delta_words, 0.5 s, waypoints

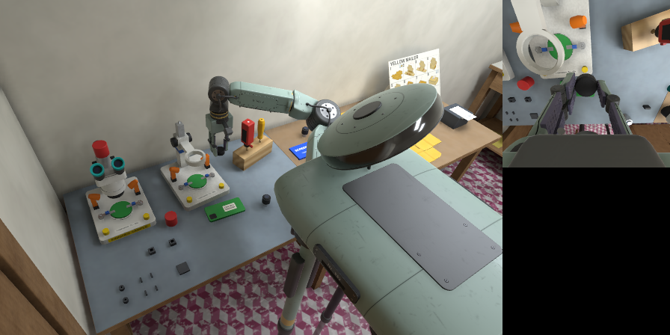R -68 820 955, 1 100 -1, 88 0 48, 36. Base. Camera 1036, 4 69 72, 100 -6 0

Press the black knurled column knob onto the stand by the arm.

R right 0 tipaway 0 close 36 B578516500
